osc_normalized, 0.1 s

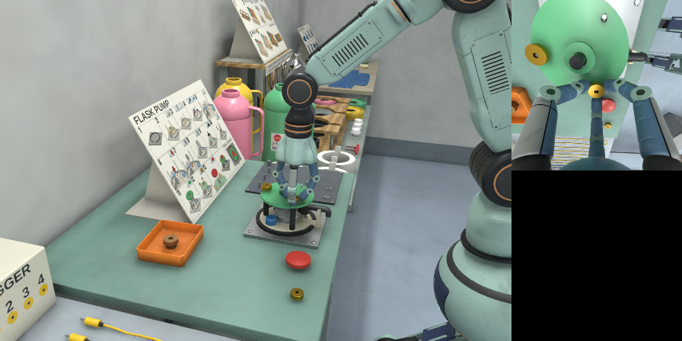R 387 38 106, 1 0 -100, -90 43 0, 24, tips 0 -20 147, 17 10 147, -17 10 147. Base. Camera 222 915 568, 26 -87 -41, -96 -29 1

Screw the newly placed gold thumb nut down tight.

[0.000, 0.000, 0.000, 0.012, 0.007, -0.218, 0.89, 0.000, -0.027, 0.002, -0.014, -0.005, 0.001, 0.011, -0.006, 0.001, 0.000, 0.000, 0.000]
